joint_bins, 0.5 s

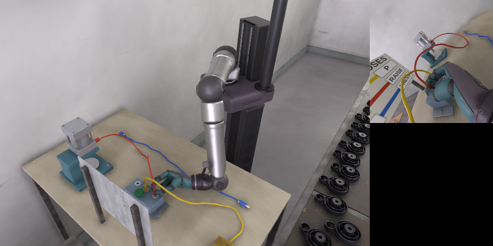R joints -48 85 12 74 71 -93 63, 555 336 79, 98 21 -6, 21 -98 3, 9, tips 15 33 124, 23 56 125, 5 59 124, -10 43 56, -22 42 51. Torso joints 767. Base. Camera 736 955 861, -35 -72 -60, -90 45 -1

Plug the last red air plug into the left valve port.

127 132 127 123 128 127 125 0 129 134 125 128 125 126 128 126 127 128 128 128 128 128 128 128 128 128 128
